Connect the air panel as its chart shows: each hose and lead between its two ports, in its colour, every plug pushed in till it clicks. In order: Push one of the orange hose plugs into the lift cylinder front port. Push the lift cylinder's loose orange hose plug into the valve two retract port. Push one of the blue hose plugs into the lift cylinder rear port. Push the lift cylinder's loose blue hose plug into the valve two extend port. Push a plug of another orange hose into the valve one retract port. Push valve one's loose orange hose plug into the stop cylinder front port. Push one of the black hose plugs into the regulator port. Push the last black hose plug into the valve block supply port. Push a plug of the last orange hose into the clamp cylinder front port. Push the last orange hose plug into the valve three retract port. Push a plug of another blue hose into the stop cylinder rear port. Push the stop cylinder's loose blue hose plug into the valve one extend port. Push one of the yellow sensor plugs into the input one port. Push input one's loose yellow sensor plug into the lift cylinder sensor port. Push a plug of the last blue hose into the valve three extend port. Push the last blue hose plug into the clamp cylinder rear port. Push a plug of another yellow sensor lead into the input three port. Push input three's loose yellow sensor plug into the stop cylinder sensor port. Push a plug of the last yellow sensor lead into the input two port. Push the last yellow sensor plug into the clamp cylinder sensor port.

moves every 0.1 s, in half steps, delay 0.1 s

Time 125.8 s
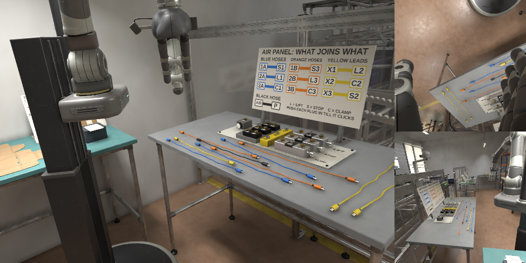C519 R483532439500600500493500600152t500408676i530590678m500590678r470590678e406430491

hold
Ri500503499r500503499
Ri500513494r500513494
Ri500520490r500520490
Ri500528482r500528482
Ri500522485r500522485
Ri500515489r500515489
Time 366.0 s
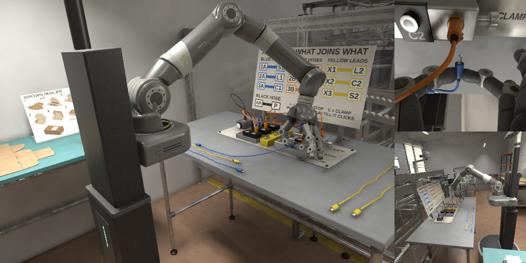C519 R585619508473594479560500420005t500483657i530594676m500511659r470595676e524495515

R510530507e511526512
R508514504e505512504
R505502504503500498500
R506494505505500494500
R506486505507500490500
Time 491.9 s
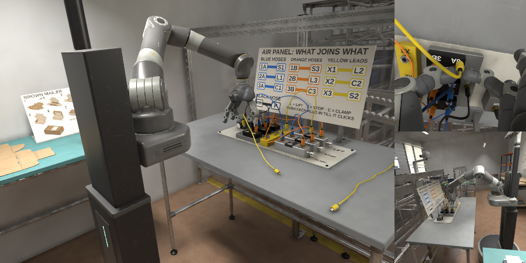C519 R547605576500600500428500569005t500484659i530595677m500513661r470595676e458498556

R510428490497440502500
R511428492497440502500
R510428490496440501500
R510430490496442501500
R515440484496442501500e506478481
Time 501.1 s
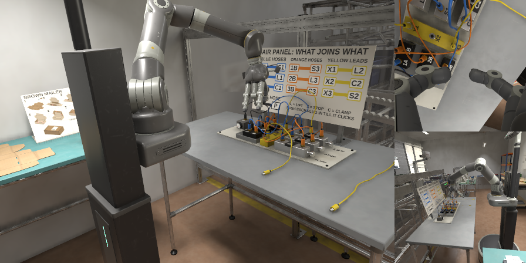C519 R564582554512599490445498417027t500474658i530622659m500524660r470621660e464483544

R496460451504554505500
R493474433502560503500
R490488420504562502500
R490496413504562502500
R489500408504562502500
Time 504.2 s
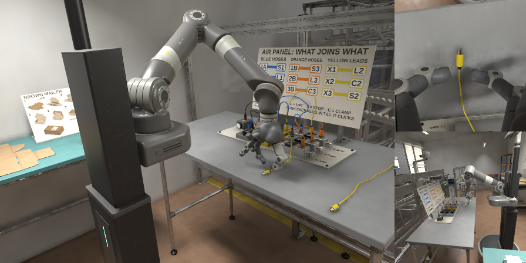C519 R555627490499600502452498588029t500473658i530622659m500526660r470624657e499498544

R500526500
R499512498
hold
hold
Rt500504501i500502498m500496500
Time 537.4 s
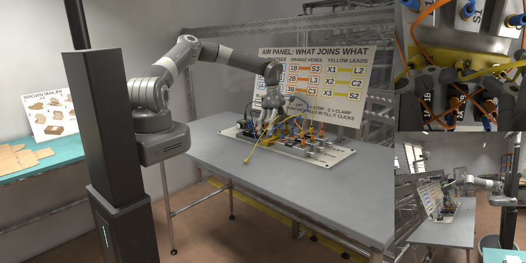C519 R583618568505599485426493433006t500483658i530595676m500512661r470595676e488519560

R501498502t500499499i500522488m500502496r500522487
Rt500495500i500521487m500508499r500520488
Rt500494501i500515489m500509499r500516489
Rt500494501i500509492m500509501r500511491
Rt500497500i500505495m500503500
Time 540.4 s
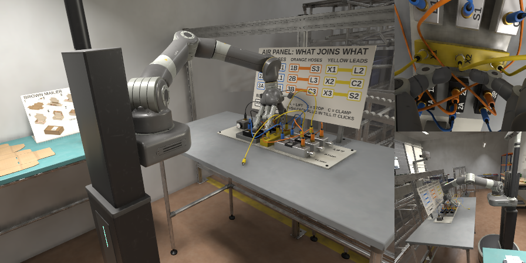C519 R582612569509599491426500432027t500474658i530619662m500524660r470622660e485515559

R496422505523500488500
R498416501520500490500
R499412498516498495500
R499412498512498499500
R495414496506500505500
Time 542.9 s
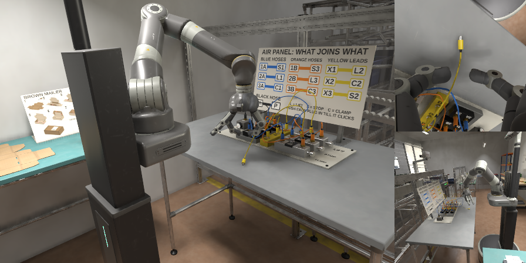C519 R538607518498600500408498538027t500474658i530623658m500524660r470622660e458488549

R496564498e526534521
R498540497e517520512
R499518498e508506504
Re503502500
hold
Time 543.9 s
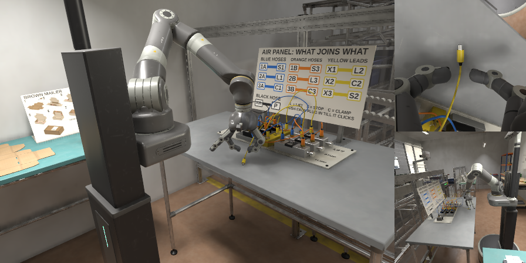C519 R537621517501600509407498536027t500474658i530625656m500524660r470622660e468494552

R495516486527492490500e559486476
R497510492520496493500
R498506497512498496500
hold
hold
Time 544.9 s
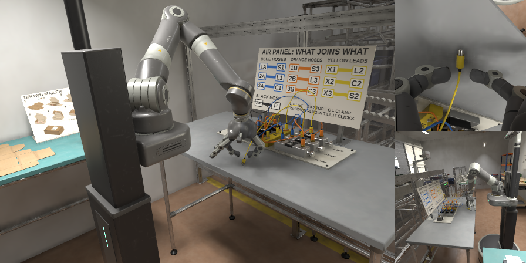C519 R536627516505598519405498532028t500473658i530625656m500525660r470622660e477492549

R501534504
R500520500
R499508498
hold
hold
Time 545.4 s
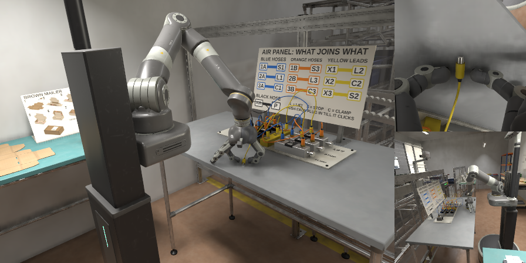C519 R536633517503599516405498532030t500473658i530625656m500526660r470622660e478498553

R500500500t500505500m500496500r500503497
Rm500495500
Rt500505500m500495500
Rt500503500m500495500
Rt500503500m500495500
Rm500495500
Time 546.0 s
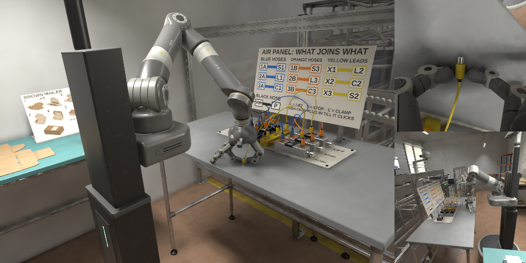C519 R536633517503599516405498532019t500478658i530625656m500520660r470621660e478498553

Rt500503500m500495500
Rt500504500m500495500
Rt500504500m500495500
Rt500502498i500499501m500495497
Rt500508494i500494505m500484490r500500499
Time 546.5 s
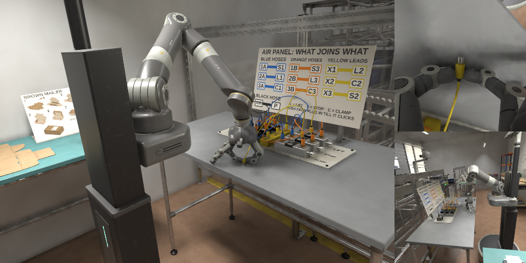C519 R536633517503599516405498532010t500481659i530625656m500514661r470621660e478498553

Rt500515490i500493506m500475482r500497503
Rt500517489i500493506m500473481r500494505
Rt500518490i500492506m500473482r500494505
Ri500492506m500473482r500493505
Ri500492506r500494504
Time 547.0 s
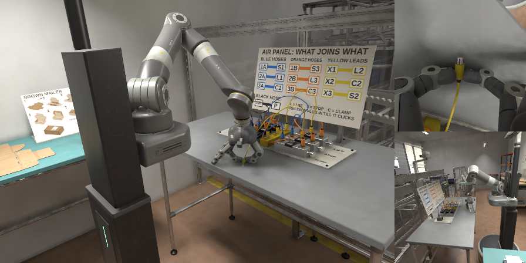C519 R536633517503599516405498532006t500483656i530618662m500512659r470614666e478498553

Ri500492506m500472481r500496503
R503498500r500495503
R502484499499498498500
R500466500500494500500i500492505r500498501e477480492
R500440500502480499500i500492505r500497502e471466484
R502420499502466499500i500492505r500496502e466454475
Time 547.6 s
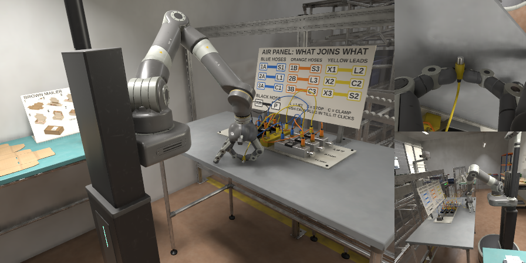C519 R537629517502599516405497530006t500483657i530611668m500513659r470606671e476495551

R506410498503454500500i500492505r500497502e472452469
R509410498504444499500i500492504e478454467
R509408498504440499500r500498501e481456464
R507408500504440502500i500496502r500499500e485460464
R510412500504440502500i500496502e491464464
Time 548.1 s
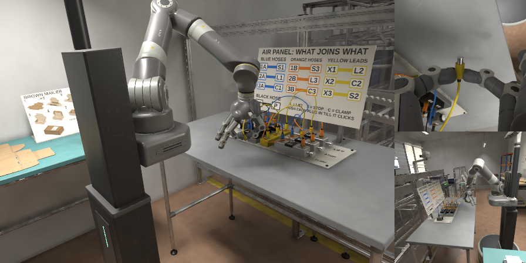C519 R538605516496598519401499486006t500483657i530599675m500513659r470603673e468482543

R516418498504440502500r500499500
R535436494505440504500r500497501
R556458491504438505500
R576480488504438505500r500496502
R588494487502440503500r500496502e595530497
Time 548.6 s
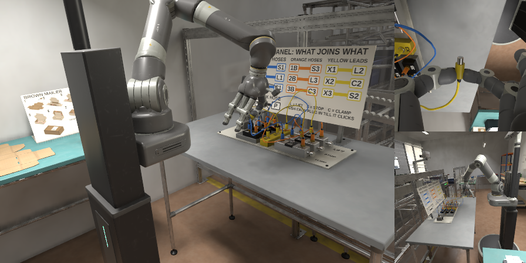C519 R545585515483597517425499434006t500483657i530595676m500513659r470599675e473475534

R592500483502442503500e596540498
R591502485504442502500e592542493
R591502485504442502500
R585506487502442503500
R570526490502442503500
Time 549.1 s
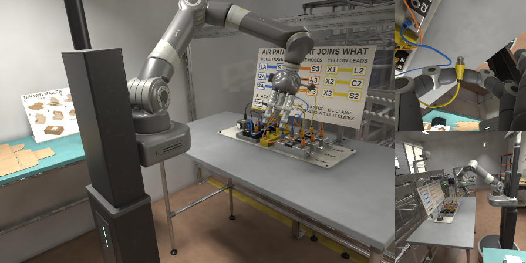C519 R570585510473596506474499403006t500483657i530595676m500513659r470595676e499486532

R551550495502442503500
R530570497500440503500
R520584500500440503500
R514590502500442503500
R513590500498448501500e506564538
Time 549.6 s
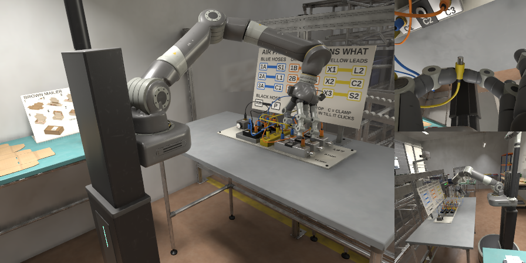C519 R583599508469594490531500405006t500483657i530595676m500513659r470595676e514501534

R510582503499460498500
R509574506499474498500
R510562507499486498500
R510550507
R509532508
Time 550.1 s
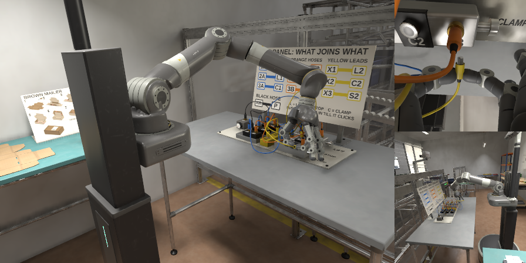C519 R586621509472594479561501421006t500483657i530595676m500513659r470595676e517516540

R508516507
R506502505502500496500
R505496506505500494500
R506490508508500491500
R510484510510500487500
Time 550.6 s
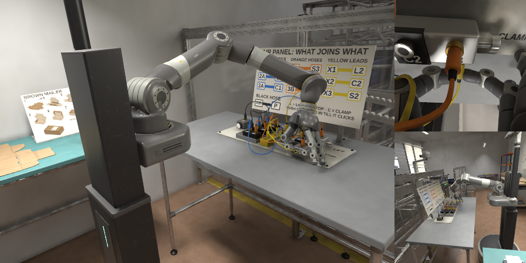C519 R588625510474595480561500421006t500483657i530595676m500513659r470595676e518518540

R514480512512500483500
R514478512512502483500t500518489m500471480
R515478514514502482500
R514482512514500482500
R514484512512500483500t500519488m500470478
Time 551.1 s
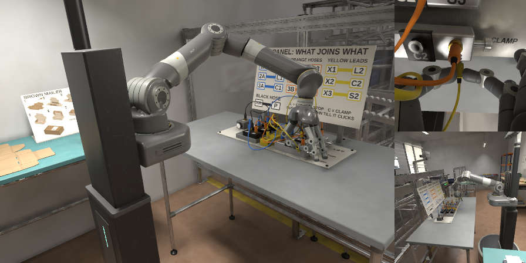C519 R591621512488599491561500421006t500483658i530595676m500513660r470595676e513510541

R511486512511500484500
R510490510509500488500
R508490507505500494500
R505482504502502496500
R502470503500506497500
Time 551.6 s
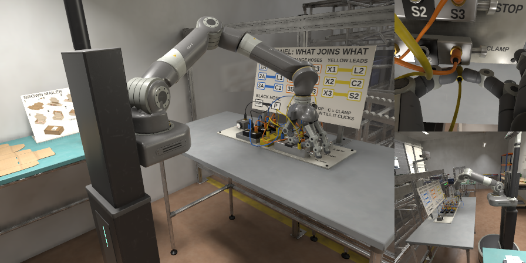C519 R594618514499600499561500421006t500483658i530595676m500513661r470595676e510504540

R502454506500520500500
R499444506498534504500
R499444506498544507500e493488498
R499448508498552507500
R499452508497556510500
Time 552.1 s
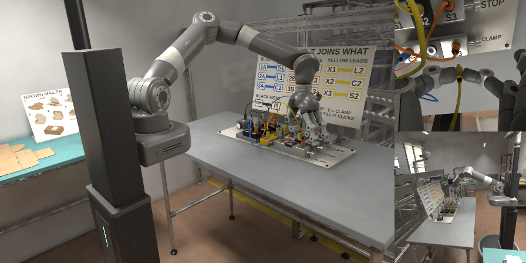C519 R594606516497600499541500409006t500483658i530595676m500513661r470595676e507500539

R500452507499556508500
R500454507499556508500
R498460514500556510500
R496472525502556509500
R496486531503558508500
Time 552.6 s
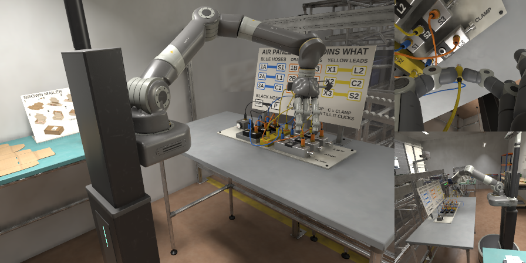C519 R593593519489599501487500401006t500483658i530595676m500513661r470595676e508496536

R494502532504558509500
R494518529504556509500
R496534521505556506500
R497544512506554505500
R498548507506548505500
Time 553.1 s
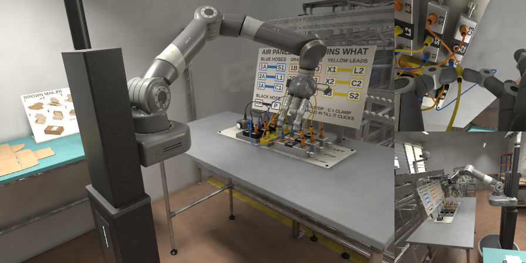C519 R592595527485598512437500422006t500483658i530595676m500513661r470595676e509496534

R499552506505540504500e510522507
R498552507504526502500e508526511
R498546504501512502500
R500534500500504500500
R500520500
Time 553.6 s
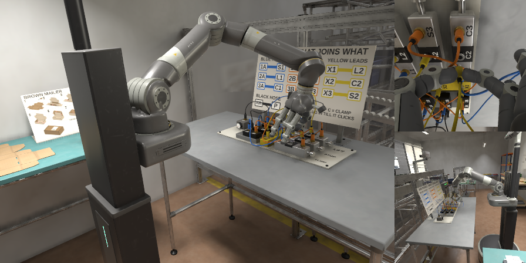C519 R591609529487597520416499446006t500483658i530595676m500513661r470595676e513502536

hold
R500502500
hold
hold
R498502501492500499500
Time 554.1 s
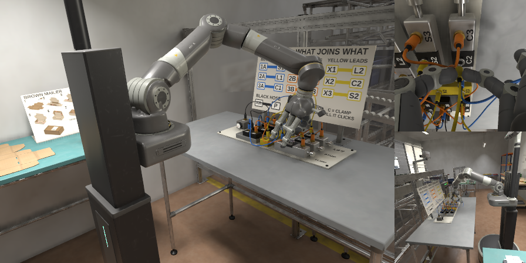C519 R591612529487597520416500446006t500483658i530595676m500513661r470595676e513503536

R496506501484500499500
R497508502489500498500
R500510500
R499512498
R500512500
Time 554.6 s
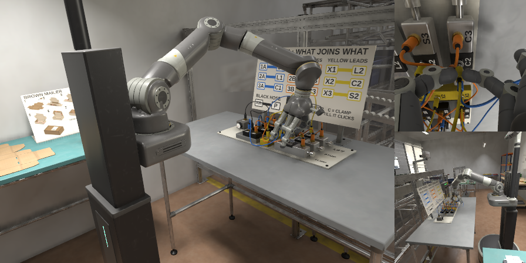C519 R591613529488598513416497447006t500483658i530595676m500513661r470595676e511505540

R500508500
R500506500
hold
hold
R500510500
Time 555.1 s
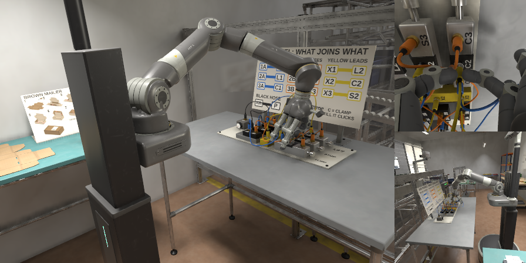C519 R591615529488598513416497447006t500484658i530595676m500513661r470595676e511506540

R500514500
R500516500
R500518500
R498520501
R498522501
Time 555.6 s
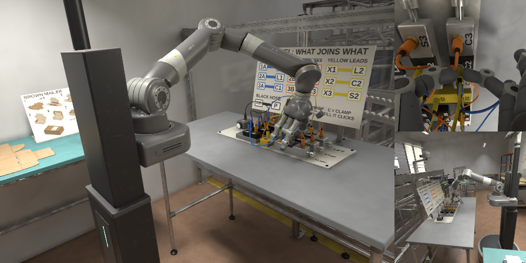C519 R591616528488598513416497447006t500484658i530595676m500513660r470595676e512506540

hold
hold
R499506498
R499498498
R499496498
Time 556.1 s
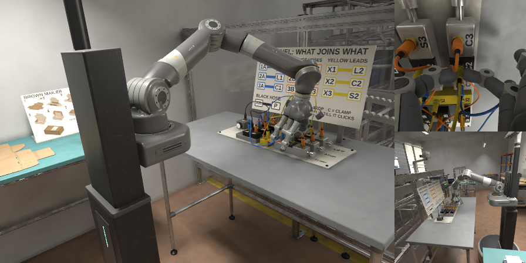C519 R591617529488598513415497447006t500484658i530595676m500513661r470595676e512507540

hold
hold
Rt500517489i500502499m500472480r500502499
R500496500t500509494i500514492m500485489r500514492
Rt500498499i500522487m500501497r500517491
Rt500494500m500508499r500525483
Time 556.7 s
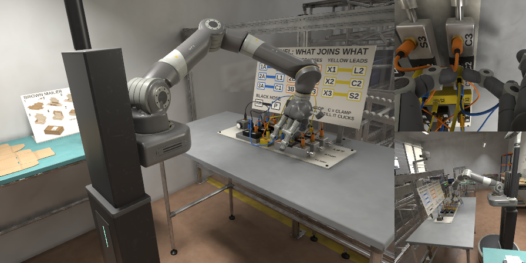C519 R591616529488598513416497447006t500483658i530602673m500512661r470602673e512507540

Rt500493500i500516489m500509499r500516489
Ri500511491m500509501r500511491
Rt500496500m500503500r500506495
Rt500497500
Rm500499500r500503497
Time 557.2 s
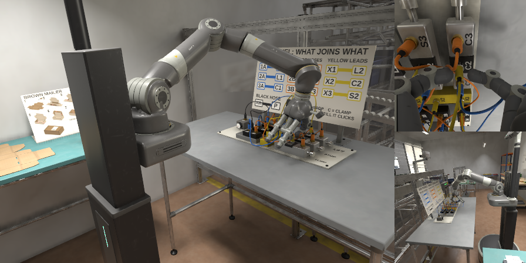C519 R591616529488598513416497447021t500477657i530624658m500521660r470622659e512506540

hold
R500500500t500499501
Rt500500501r500503497
hold
Rt500501501
Rt500501501
R502496496t500490500m500509500
R506486491t500488500
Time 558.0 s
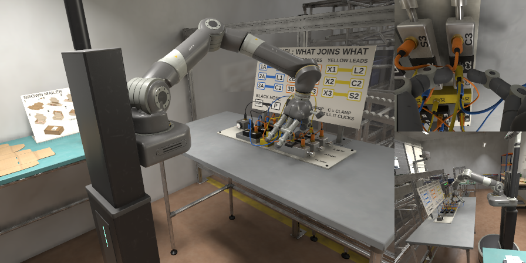C519 R591616529488598513416497447021t500477658i530625657m500521660r470622659e512506540

R507468480t500487500m500508500
R507450465t500491500
R498438454
R485430449t500501500
R473424453t500504500e472452486
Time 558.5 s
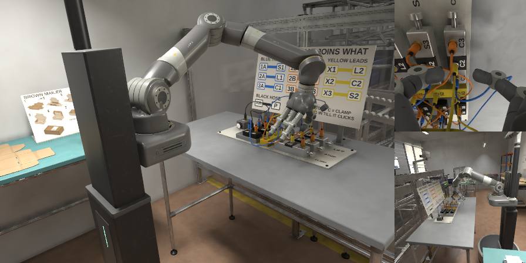C519 R592605521488598513415497447043t500463658i530625657m500530660r470622659e511500536

R463422460497500500500t500505500
R462420469496500498500
R468414477495500496500
R472414479492500496500
R468420477491498494500
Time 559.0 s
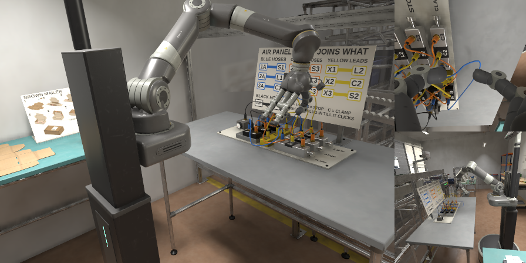C519 R583583511491599511415498447039t500467658i530625657m500530660r470622659e499486533

R454432469491498494500
R442444459491500494500e432466499
R437456452492500496500e430472500
R439464455492500496500e434476499
R450472463493500498500e447484499
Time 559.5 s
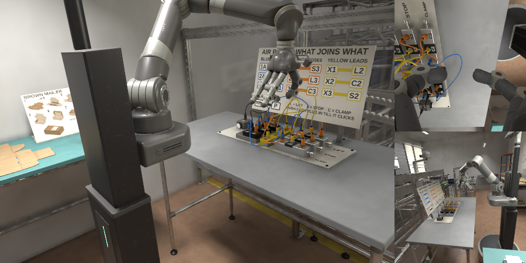C519 R570565501498600504415500447039t500468658i530625657m500530660r470622659e481475531

R466480475496500498500
R482490486
hold
R500500500498500501500
hold
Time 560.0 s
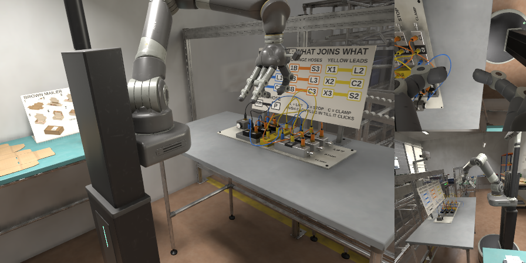C519 R561561495500600501415501447039t500468658i530625657m500530660r470622659e472472530

R500500500
hold
hold
hold
hold
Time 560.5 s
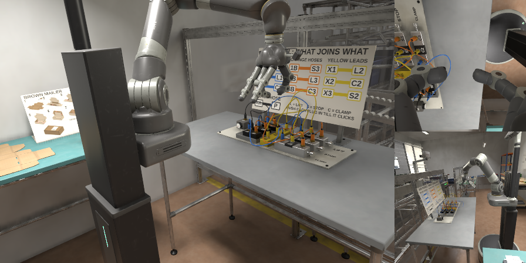C519 R561561495500600500415500447039t500468658i530625657m500530660r470622659e472472531

hold
hold
hold
hold
hold
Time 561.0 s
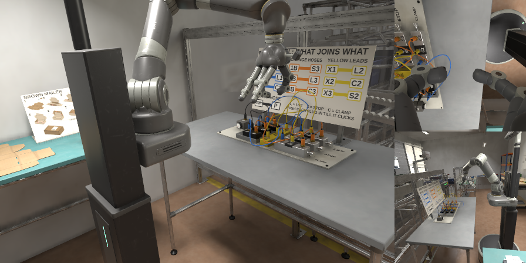C519 R561561495500600500415500447039t500468658i530625657m500530660r470622659e472472531

done
